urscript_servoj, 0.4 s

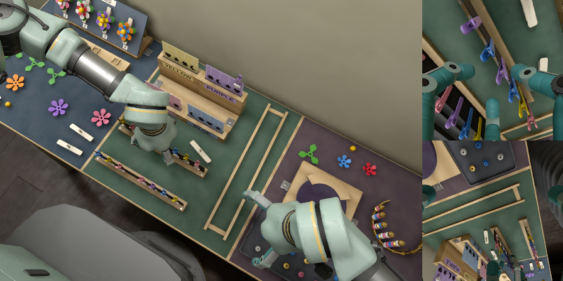R joints 79 59 -75 136 -125 106 94, 365 -219 199, 6 17 -98, -62 78 9, 135, tips 0 -76 146, 65 37 147, -65 38 146. L joints 92 26 -114 114 -122 82 66, 420 96 87, 0 1 -100, 100 1 0, 47, tips 0 32 147, 28 -15 147, -27 -16 147. Torso joints 409. Base. Camera 224 -139 897, 32 16 -93, 51 -86 3
servoj([1.3703, 1.0375, -1.3107, 2.3712, -2.1880, 1.8479, 1.6366]) # right
rq_move(13) # right
set_thumb([0.000, -0.076, 0.146]) # right
set_index([0.065, 0.037, 0.147]) # right
set_middle([-0.065, 0.038, 0.146]) # right
servoj([1.6062, 0.4552, -1.9831, 1.9895, -2.1236, 1.4228, 1.1564]) # left
rq_move(170) # left
set_thumb([0.000, 0.032, 0.147]) # left
set_index([0.028, -0.015, 0.147]) # left
set_middle([-0.027, -0.016, 0.147]) # left
set_torso([0.409])
set_base([0.000, 0.000, 0.0000])

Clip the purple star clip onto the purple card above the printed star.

rq_move(12) # right
set_middle([-0.066, 0.038, 0.146]) # right
servoj([1.6051, 0.4528, -1.9824, 1.9889, -2.1244, 1.4231, 1.1581]) # left
rq_move(189) # left
set_thumb([0.000, 0.027, 0.147]) # left
set_index([0.023, -0.013, 0.147]) # left
set_middle([-0.022, -0.013, 0.147]) # left
set_base([0.000, 0.000, -0.0001])
